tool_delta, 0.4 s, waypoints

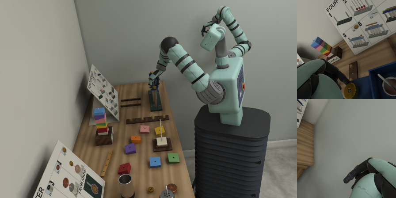R 380 497 1833, -13 99 0, -77 -10 63, 23, tips 12 15 104, 13 64 105, 5 36 62. L -23 696 1456, 0 100 0, 83 0 56, 21, tips 13 -16 104, 13 -62 105, 5 -37 62. Base. Camera 1748, -4 47 88, 100 9 0

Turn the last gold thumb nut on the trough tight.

R500500500t500500500i500500500m500500499 L500500500500500500494t500495500i500504500m500500500
